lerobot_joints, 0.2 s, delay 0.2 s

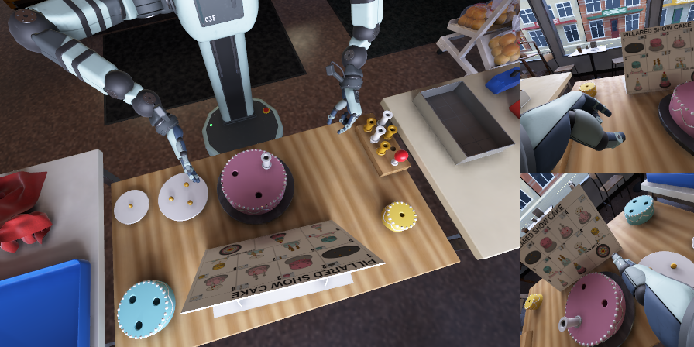R joints 116 60 50 118 19 16 37, 549 -155 207, 35 88 -31, 66 -47 -58, 23, tips 46 87 63, 22 120 81, 4 126 89, -15 122 82. L joints 132 22 -16 112 -38 20 3, 542 247 151, 22 -61 -76, -95 -32 -1, 20, tips 12 -16 105, 13 -62 105, 5 -36 62, -8 -34 55. Torso joints 685. Base. Camera 910 -72 799, -40 7 -91, 28 96 -5
{"right_j1.pos": 116.1, "right_j2.pos": 59.7, "right_j3.pos": 50.0, "right_j4.pos": 118.1, "right_j5.pos": 19.0, "right_j6.pos": 15.9, "right_j7.pos": 37.3, "right_grip.pos": 29, "right_thumb_x.pos": 46.3, "right_thumb_y.pos": 87.4, "right_thumb_z.pos": 62.7, "right_index_x.pos": 22.1, "right_index_y.pos": 120.1, "right_index_z.pos": 81.1, "right_middle_x.pos": 3.9, "right_middle_y.pos": 125.9, "right_middle_z.pos": 89.5, "right_ring_x.pos": -14.6, "right_ring_y.pos": 121.7, "right_ring_z.pos": 82.2, "left_j1.pos": 131.6, "left_j2.pos": 22.0, "left_j3.pos": -16.4, "left_j4.pos": 112.3, "left_j5.pos": -38.4, "left_j6.pos": 20.1, "left_j7.pos": 3.1, "left_grip.pos": 25, "left_thumb_x.pos": 12.5, "left_thumb_y.pos": -16.5, "left_thumb_z.pos": 104.8, "left_index_x.pos": 12.8, "left_index_y.pos": -62.4, "left_index_z.pos": 105.1, "left_middle_x.pos": 5.4, "left_middle_y.pos": -36.5, "left_middle_z.pos": 62.3, "left_ring_x.pos": -8.3, "left_ring_y.pos": -33.8, "left_ring_z.pos": 55.4, "t1.pos": 685.3, "forward.pos": 0.0, "left.pos": 0.0, "turn_left.pos": 0.0}

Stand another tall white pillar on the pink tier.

{"right_j1.pos": 116.0, "right_j2.pos": 59.7, "right_j3.pos": 50.0, "right_j4.pos": 118.0, "right_j5.pos": 19.0, "right_j6.pos": 15.9, "right_j7.pos": 37.3, "right_grip.pos": 29, "right_thumb_x.pos": 46.4, "right_thumb_y.pos": 87.4, "right_thumb_z.pos": 62.7, "right_index_x.pos": 22.0, "right_index_y.pos": 120.1, "right_index_z.pos": 81.0, "right_middle_x.pos": 3.9, "right_middle_y.pos": 128.3, "right_middle_z.pos": 86.0, "right_ring_x.pos": -14.9, "right_ring_y.pos": 121.0, "right_ring_z.pos": 83.1, "left_j1.pos": 129.5, "left_j2.pos": 34.9, "left_j3.pos": -25.9, "left_j4.pos": 100.0, "left_j5.pos": -47.0, "left_j6.pos": 6.0, "left_j7.pos": -2.7, "left_grip.pos": 25, "left_thumb_x.pos": 12.3, "left_thumb_y.pos": -16.3, "left_thumb_z.pos": 104.8, "left_index_x.pos": 12.8, "left_index_y.pos": -62.2, "left_index_z.pos": 105.1, "left_middle_x.pos": 5.4, "left_middle_y.pos": -36.6, "left_middle_z.pos": 61.6, "left_ring_x.pos": -8.2, "left_ring_y.pos": -33.8, "left_ring_z.pos": 55.5, "t1.pos": 685.3, "forward.pos": 0.0, "left.pos": 0.0, "turn_left.pos": 0.0}
